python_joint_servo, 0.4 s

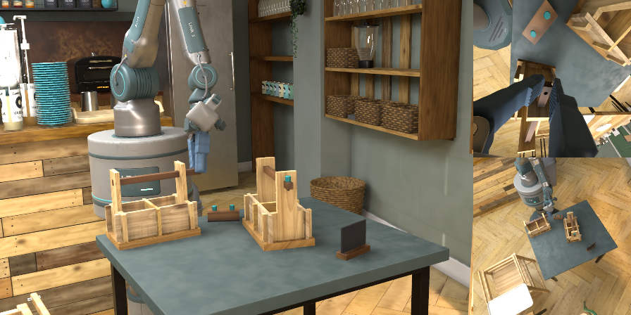R joints -38 24 136 -64 16 165, 400 207 165, 32 -7 -95, 87 42 26, 15. Torso joints 259. Base. Camera 1869 233 481, -98 5 -19, 6 100 -3
arm.servo_j([-0.656, 0.417, 2.378, -1.116, 0.280, 2.876])
arm.gripper.move(0.015)
torso.move(0.259)
base.move(0.000, 0.000, 0.000)

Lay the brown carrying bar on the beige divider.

arm.servo_j([-0.639, 0.416, 2.382, -1.131, 0.273, 2.874])
arm.gripper.move(0.007)
